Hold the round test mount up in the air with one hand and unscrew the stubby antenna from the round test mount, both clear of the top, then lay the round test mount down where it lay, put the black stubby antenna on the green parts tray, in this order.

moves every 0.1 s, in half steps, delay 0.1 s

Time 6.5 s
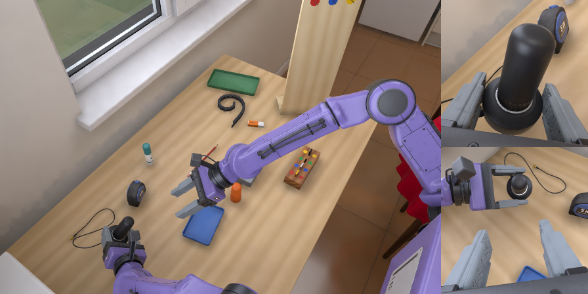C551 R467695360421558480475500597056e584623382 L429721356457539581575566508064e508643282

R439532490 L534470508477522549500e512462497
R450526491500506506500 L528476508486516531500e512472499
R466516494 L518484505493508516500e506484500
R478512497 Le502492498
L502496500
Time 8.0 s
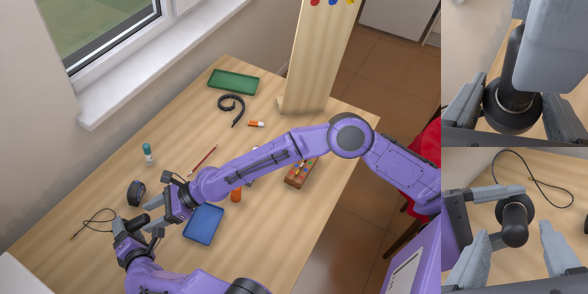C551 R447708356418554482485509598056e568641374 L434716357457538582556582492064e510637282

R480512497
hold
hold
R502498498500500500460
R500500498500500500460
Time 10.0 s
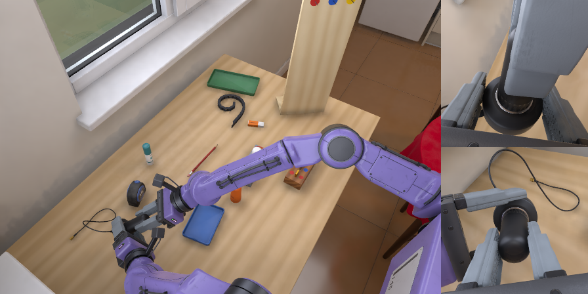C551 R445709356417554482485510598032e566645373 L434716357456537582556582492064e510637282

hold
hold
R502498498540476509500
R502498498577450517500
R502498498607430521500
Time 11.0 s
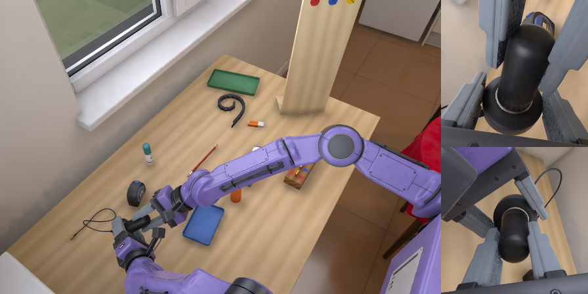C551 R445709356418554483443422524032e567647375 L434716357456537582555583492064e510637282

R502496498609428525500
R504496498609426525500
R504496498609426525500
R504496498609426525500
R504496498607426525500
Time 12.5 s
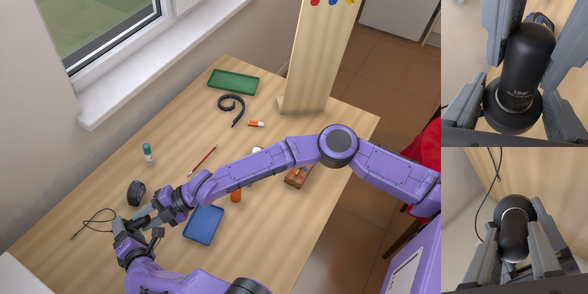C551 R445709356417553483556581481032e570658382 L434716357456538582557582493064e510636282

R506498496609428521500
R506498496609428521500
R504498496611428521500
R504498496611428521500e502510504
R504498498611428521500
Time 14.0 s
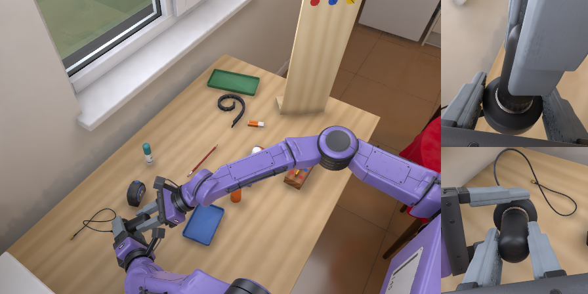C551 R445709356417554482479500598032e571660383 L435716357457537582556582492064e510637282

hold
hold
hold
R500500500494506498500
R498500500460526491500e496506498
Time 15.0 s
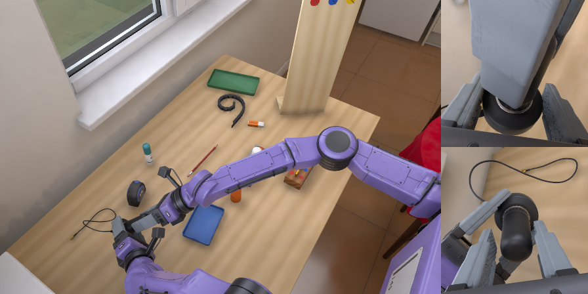C551 R445709356418554482528566569045e571660383 L434716357456537582556583492064e510637282

R502498502389572477500
R500498500389572477500
R500500498389572477500
R500500498389572477500e498490496
R502498500389572477500
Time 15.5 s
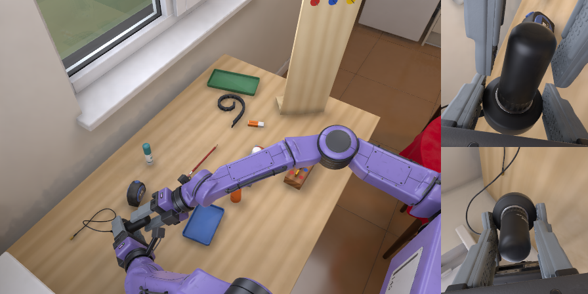C551 R445709356417553482556578473045e570658382 L434716357456537582556583492064e510637282

R502498500389572475500
R502498500389572475500
R502500498389572477500e496486494
R500498498389572477500
R502500498389572477500
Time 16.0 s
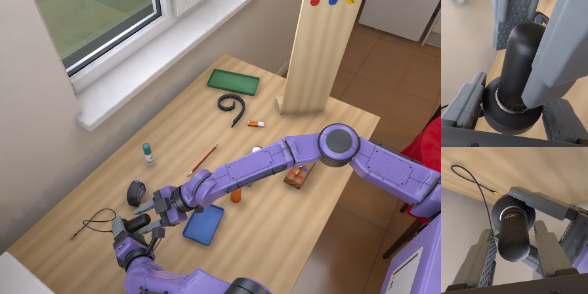C551 R445709356417554483526509404045e569655381 L434717357456537582556583492064e510637282

R502498500389572477500
R502498500391572477500
R502500498389570477500
R500500500389570477500
R500498500389572477500
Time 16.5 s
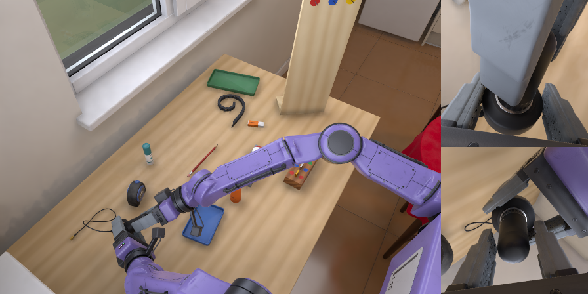C551 R445709356417553482469431435045e568649377 L434716357456537582556583492064e510637282

R500498500391572477500
R502498500391572477500
R502500498391570477500
R502498500389572477500
R500500500389572477500
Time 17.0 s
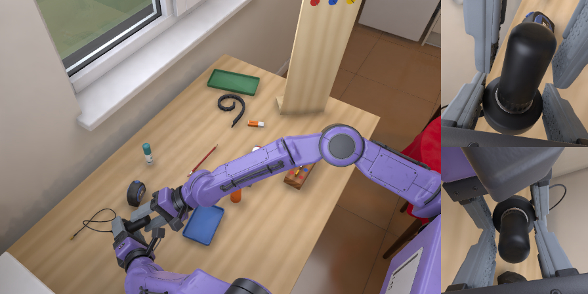C551 R445709356417554482444424533045e567645374 L434716357456537582556583492064e510637282

R500500500389572477500
R500498500391570477500
R502498500391570477500
R502498498397566477500
R502500498429546485500
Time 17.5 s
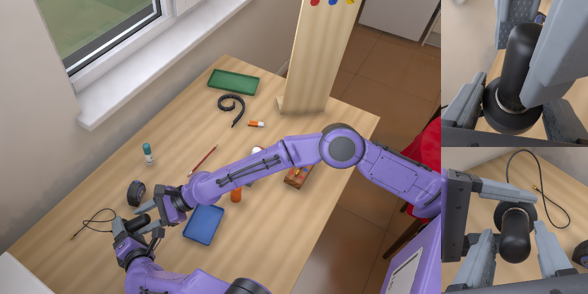C551 R445709356418554482475495597045e566644372 L434716357456537582556583492064e510637282

hold
R500498500492506497500
hold
hold
hold
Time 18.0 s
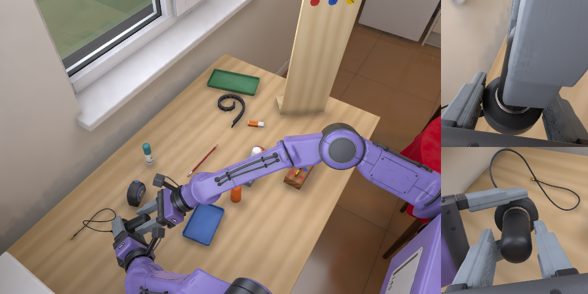C551 R445709356418554482485510598045e566643371 L434716357456537582556583492064e510637282

R502500500502500500460
R502500500502500500460
R502498500500500500460
hold
R500498500506496502500
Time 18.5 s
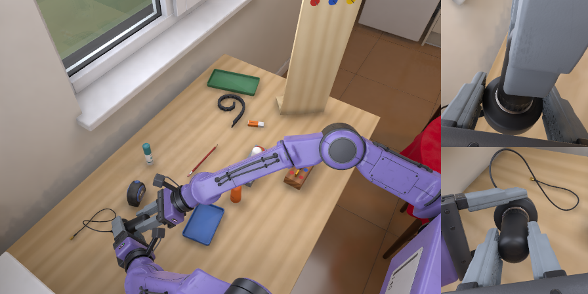C551 R445709356418554482485510598032e566643371 L434716357456537582556583492064e510637282

R500500500540474509500
R502500500577450517500
R502498500601434523500
R502498498609430525500 L502498498500500498500
R502498498609428525500
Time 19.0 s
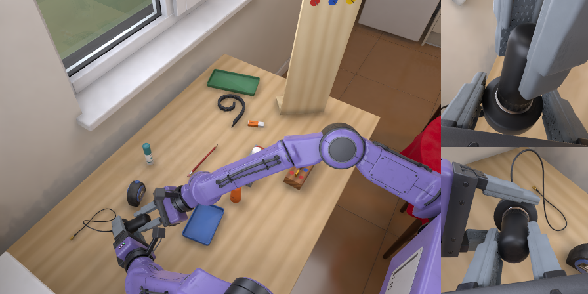C551 R445709356418554483454455576032e566644372 L434716357456537582555583492064e510637282

R502498500609428525500
R502498500609428525500
R502496500609428525500 L500498500
R502496500609428525500
R502496500608426527500
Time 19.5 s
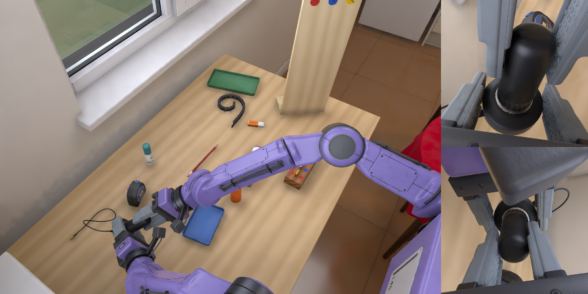C551 R445709356418555483447417483031e567645374 L434716357456537582555583492064e510637282

R502496500608426527500
R502496498608426527500e510522525
R502496498609428525500
R502496496607426525500
R504496496607426525500
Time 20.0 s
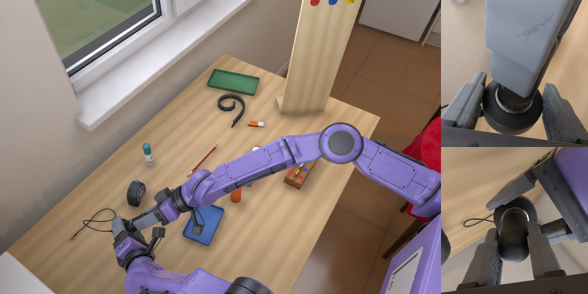C551 R445709356418555484495465407031e568650378 L434716357456537582556583492064e510637282

R504496498607426525500
R504496496609426525500
R504496496609426523500
R504496494609426523500
R504496496609426523500
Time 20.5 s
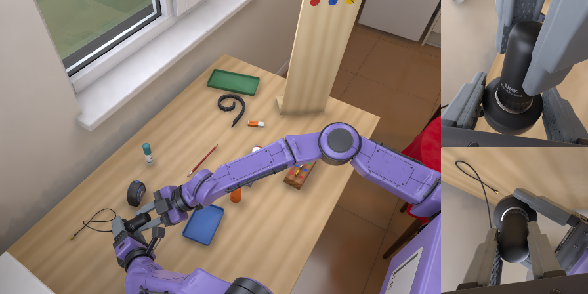C551 R445709357417554484547549427031e570654381 L434716357456538582557582492064e510636282

R504498496609426523500e507520512
R504498496609426523500
R504498494609426523500
R504498494609428521500
R504498494609428521500e506512506
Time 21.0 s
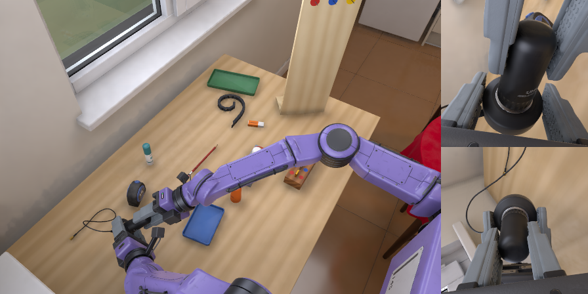C551 R446709357417553483549584522031e571657383 L434716357457538582557582492064e510636281

R504498496609428521500
R504498498611428521500
R504498498611428523500
R504498496611428523500e502506504
R502498496603432521500
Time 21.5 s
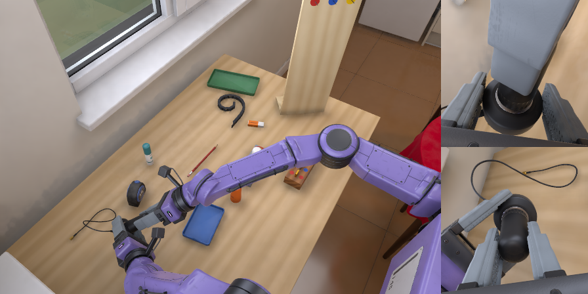C551 R446709356417553483501532595031e571659383 L435716357457537582556582492064e510637281

R502498498571454513500
R502498498534478506500
hold
hold
hold
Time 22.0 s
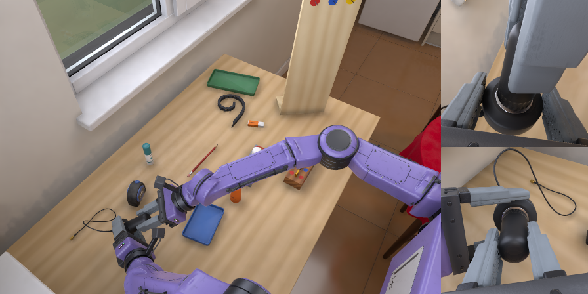C551 R446709356417554482479500598031e571660383 L435716357457537582556582492064e509637281

R502498498498500500513
hold
hold
R502498498
R500500498478514495500
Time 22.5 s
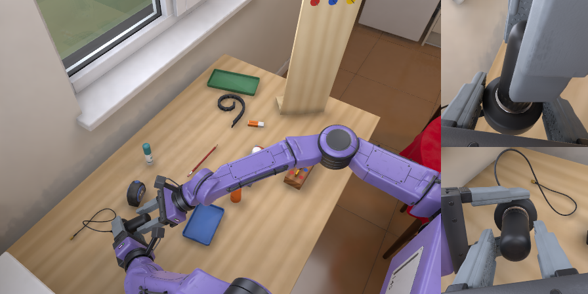C551 R446708356417554482479501598044e571660384 L434717357456538582556582492064e510637282

R498500498443538486500
R498502498409560480500e498498496
R498500498393570477500
R500500500389572477500
R500498500389572477500e498496498
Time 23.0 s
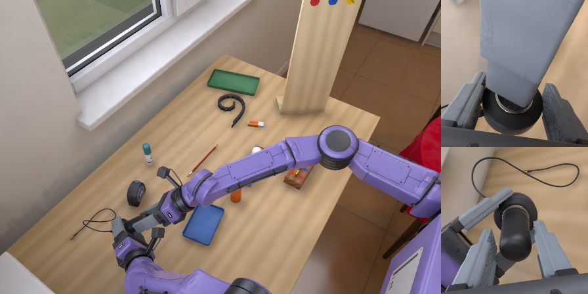C551 R445709356418554482523561576044e571659383 L434716357456538582556582492064e510637282

R502498500391572477500
R502500498389572477500
R502498498389572477500e498490498
R502500500389572475500
R502500500389572475500
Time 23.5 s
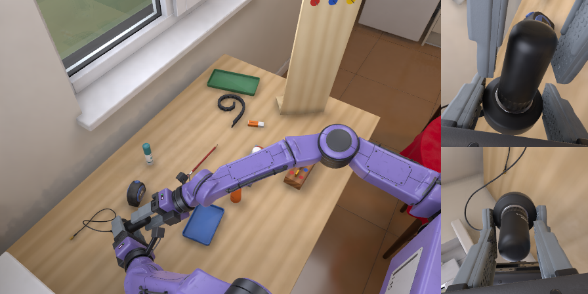C551 R445709356417553482556581483044e570657382 L434716357456538582556582492064e510637282

R500500500389572475500
R500498498389572477500
R500498498389572477500
R502498500389572477500e495478490
R502498500389572477500
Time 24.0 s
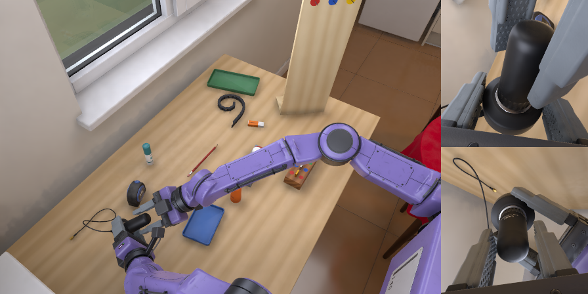C551 R445709356417553482531518407044e569653380 L434716357456538582556582492064e510637282

R502500500391572477500
R502498498391572477500
R502498498389570477500
R502498498389570477500
R502500500389572475500
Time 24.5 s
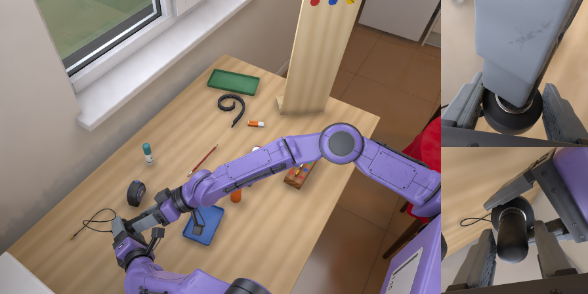C551 R446709356417553482475436427044e568647376 L434716357456538582556582492064e510637282

R500500500389572475500
R500498500391572477500
R500500500391572477500
R502498500391570477500
R500498500389572477500
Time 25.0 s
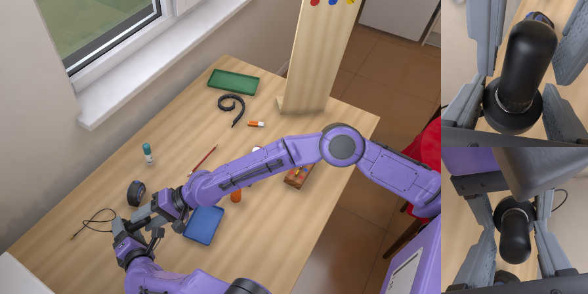C551 R445709356418554482443421523044e567644373 L434716357456538582556582492064e510637282

R502498500391572477500
R500498498391572477500
R502500498391572477500
R500498500391572477500
R502498502411558482500
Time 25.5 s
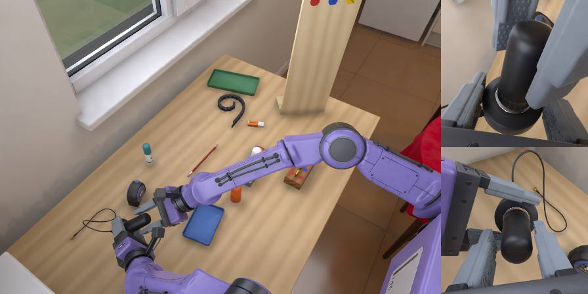C551 R445709356418554482471487595044e566642371 L434716357456538582556582492064e510637282

R500498500448534491500
hold
hold
hold
R502500500502498500460
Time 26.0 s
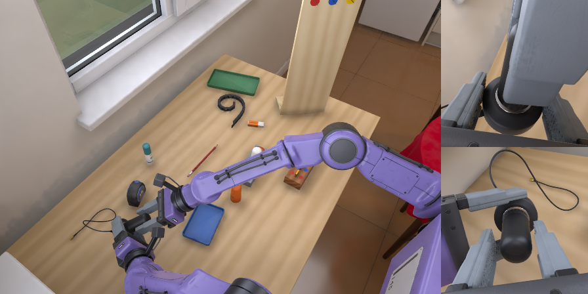C551 R445709356417554483486510598044e566642371 L434716357456538582556582492064e510637282

R502500500500498500460
R502500500500500500460
R502500498500500500490
R500498498506496500490
R500498498540474509490
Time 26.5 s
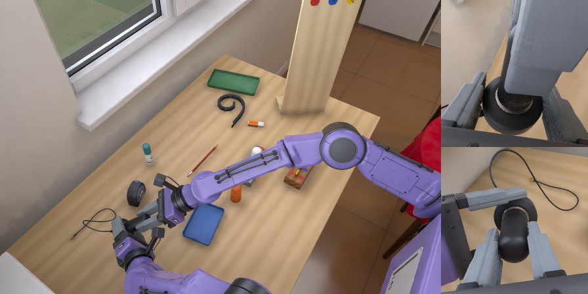C551 R445709356417554482485509598031e566642371 L434717357456538582556582492064e510637282

R502498498577450517500
R502498500601434523500
R502498500609428523500 L502498500
R502498500609428523500
R502498500609428525500
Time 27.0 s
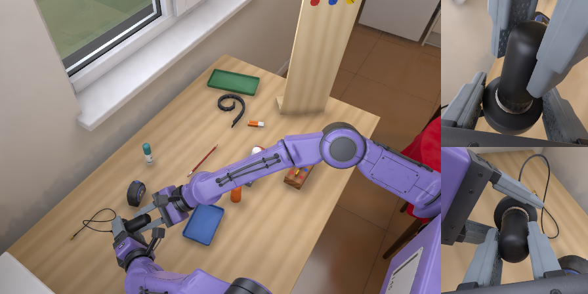C551 R446709356418554483448441561031e567643372 L434716357456537582556583492064e510637282

R502498500609428525500
R502498500609428525500
R502498500609428525500
R502496498609428525500
R502496498608428527500
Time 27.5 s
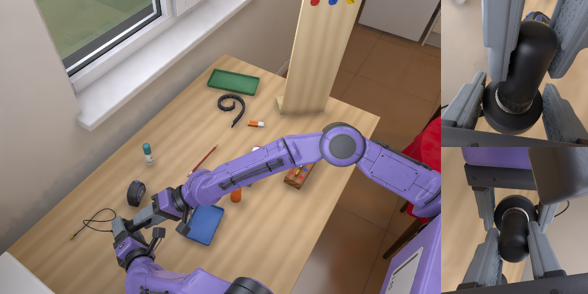C551 R446709356418555483454420463031e567644374 L434716357456537582555583492064e510637282

R502496498608426527500
R502496498608426527500
R502496498608426527500
R502496498607426525500e510528527
R502496496607426525500
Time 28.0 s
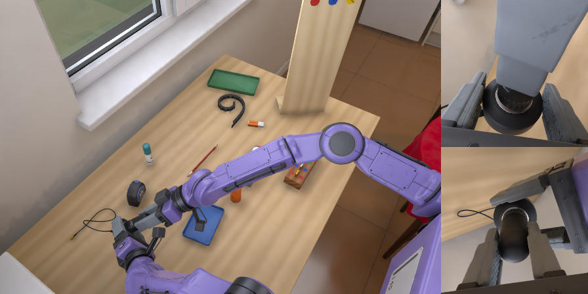C551 R446709356418555483508481402031e568647377 L434716357456538581556583492064e510636282

R504496496607426525500
R504496496609426525500
R504496496609426525500
R504496496609426523500e511530521
R504498496607426523500
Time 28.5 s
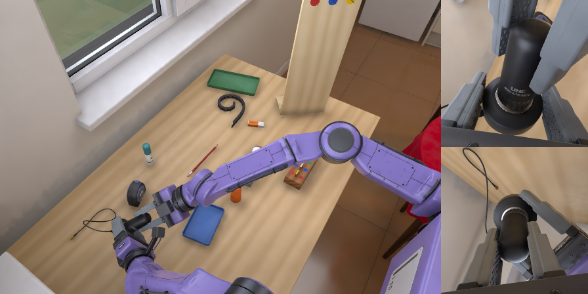C551 R446708357417554484553563443031e570653381 L434716357456538582557582492064e510636282

R504498496607426523500
R504498496609426523500
R504498496609426523500
R504498496609428523500
R504498496609428521500
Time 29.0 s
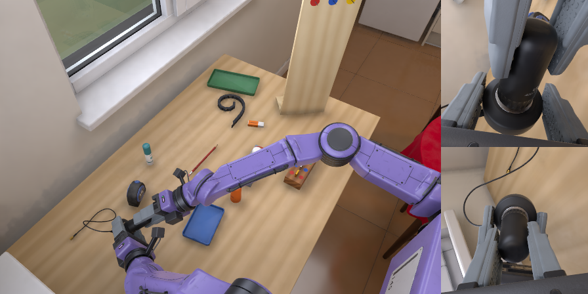C551 R446708357417553483543580542031e571657383 L434716357457538582557582492064e510636281

R504498496611428521500
R504498496611428521500e504514506
R504498496611428521500
R504498498603432521500
R502498498571452515500
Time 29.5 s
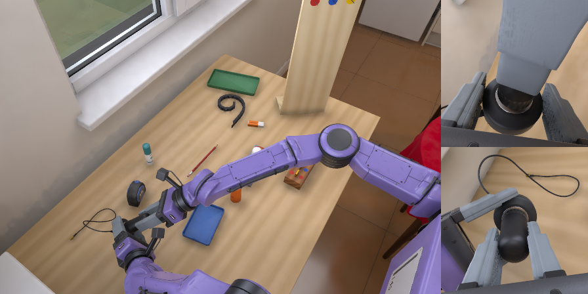C551 R446708356417554483490516598031e571659383 L434716357457538582557582492064e510637281

hold
hold
hold
hold
R512492501500500500500
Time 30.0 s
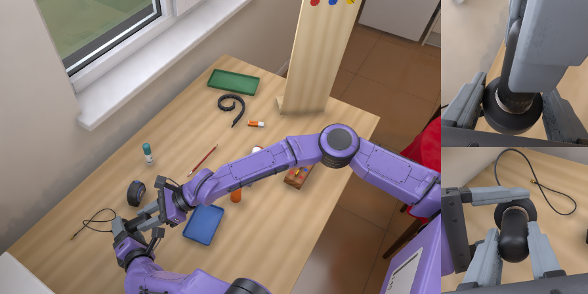C551 R446708356418554482480501598031e571659384 L434716357456538582556582492064e510637282

R522486503 L500498500
R540474509 L494504498504498494500
R551462513 L488510495507494486500
R569444519504504494500e555446548 L478518493514488473500
R583432523511508489500 L470522492519480459500
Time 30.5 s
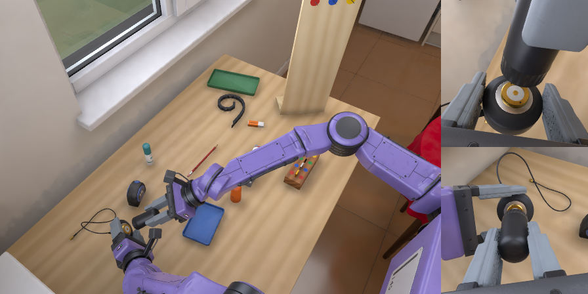C551 R455702359418554484481500598031e578651391 L432718357457538582563577498064e507639280

R592418528517512483500 L468526492526474444500
R596414532521516479500 L470526494530472436500
R598412536526518476500e563410510 L474526494530470432500
R600412541528522472500e560414500 L478526497530472434500
R599412545528524468500 L484528501528472440500
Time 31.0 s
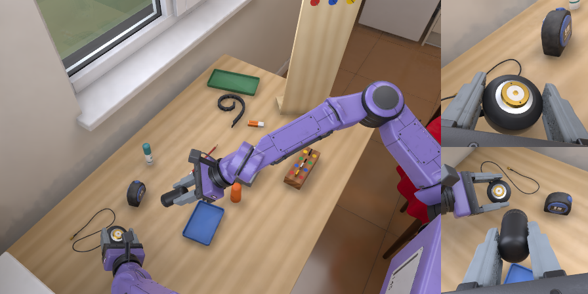C551 R476683366426567504492486599031e594631396 L426725356459541581589536527064e500648273

R601412547530526466500 L490532501523476447500
R603412549533526462500 L494534502519480457500
R605414549533528460500 L498536504516486467500
R607414553533528460500e537434458 L502532504509492481500
R609418557533530460500e537442458 L504528504505496492500
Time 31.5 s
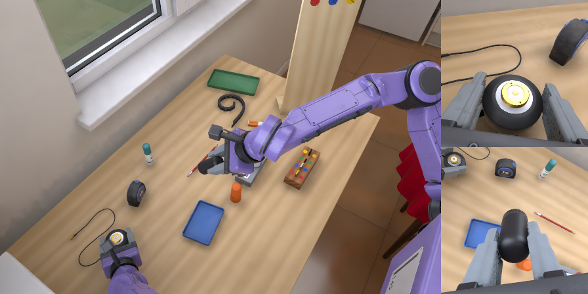C551 R500663378451580535504463593031e605614389 L424733357460542582590501543064e497658271

R612422561533528460500 L506518504502498498500
R614426566531528460500 L506514502
R612436567529524462500 L502506500
R606448569524522466500 L500502500500500500520
R590468564520518473500 L500502500
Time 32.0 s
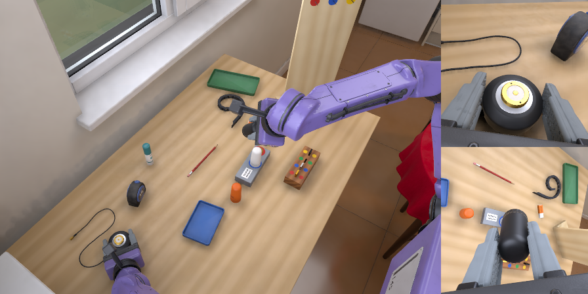C551 R525648392483578559507441580031e615604382 L425736357460542582590500544069e498661271

R572484557515514479500e532494502
R551496543509510487500
R534502532507506490500
R517502517
R508500507 L502500498
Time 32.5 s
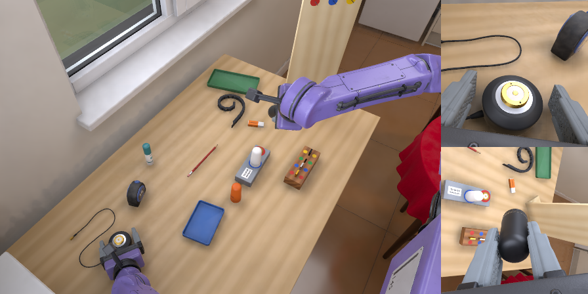C551 R536647402495575566506434575031e621603383 L425736357460542582590500544084e498661271

L505494492e500486500
L507486486e500470494
R500500500 L514472477e497450488
L522462467
L541446455496502500500
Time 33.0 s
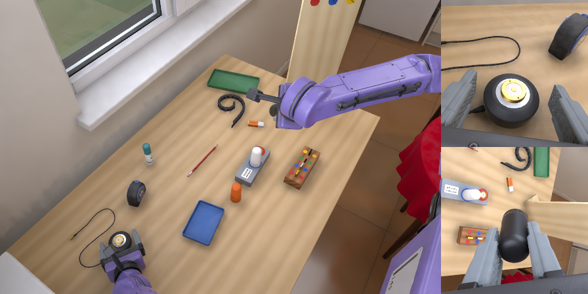C551 R536647402496575566506434575031e621603383 L427732354460542582590500544084e497653269

L562430448492504497500
L579418449486506495500
L595418456480508493500e548364469
L602420467478510493500e562374476
L604428475480510493500e567388480
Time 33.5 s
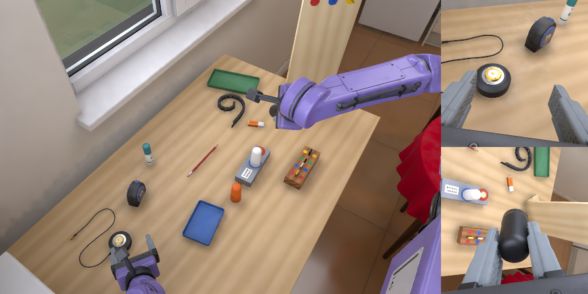C551 R536647402496575566506434575031e621603383 L445715343465551578591501540084e504624262

L593438484484508495500e561412482
L577452491
L556466496494502498500
L538480498
L520488501
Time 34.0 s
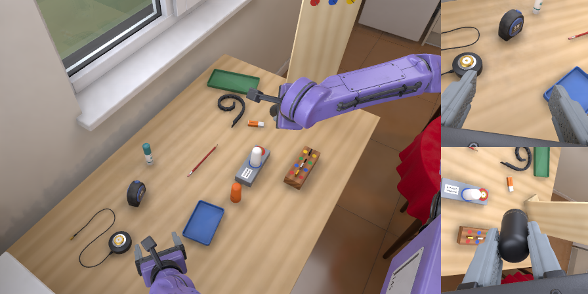C551 R536647402496575566506434575031e621603383 L461705340468558575593502538084e516609259

hold
L502498500
hold
hold
B503500500
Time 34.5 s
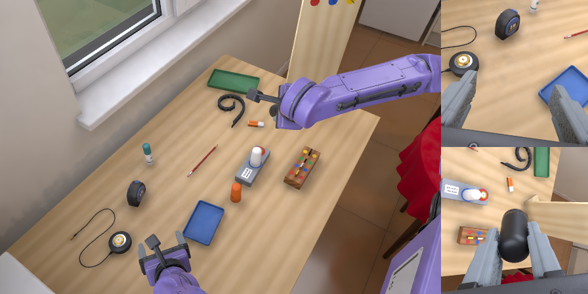C551 R536647402495575566506434575031e621603383 L462704340469558575593502537084e516609259

B510500500
B522500500
B534500500
B544500500
B552500500
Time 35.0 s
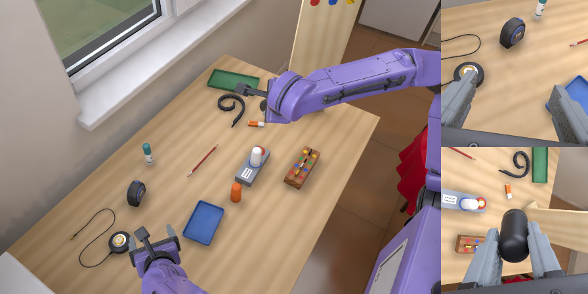C551 R525647409495575566506434575031e609603391 L451704348468558575593502537084e505609266

B559500500
B564500499
B567500499
B567500500
B566500500
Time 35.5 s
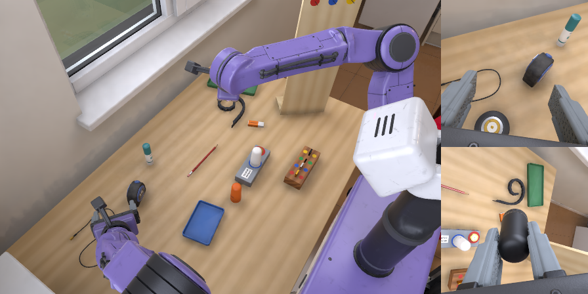C551 R497647428496575566506434575031e581603409 L422704367469558575593502537084e477609285

B562500500
B555500500
B547500500
B538500500
B527500500
